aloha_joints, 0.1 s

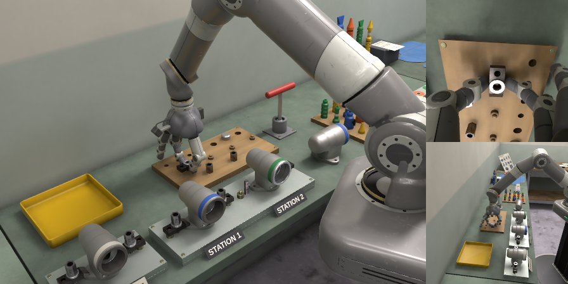R joints 4 47 -20 93 8 50 -22, 624 -182 861, 0 0 -100, 92 -40 0, 25, tips 0 -26 175, 30 96 176, 0 23 178, -30 94 176. Torso joints 777. Camera 28 748 1567, 42 -76 -50, -89 -46 -5
[0.064, 0.821, -0.341, 1.628, 0.132, 0.881, -0.391, 0.16, 0.000, -0.026, 0.175, 0.030, 0.096, 0.176, 0.000, 0.023, 0.178, -0.030, 0.094, 0.176, 0.777]

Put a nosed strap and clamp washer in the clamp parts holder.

[0.064, 0.822, -0.341, 1.627, 0.132, 0.881, -0.391, 0.27, 0.000, -0.035, 0.175, 0.030, 0.113, 0.166, 0.000, 0.031, 0.178, -0.030, 0.113, 0.166, 0.777]
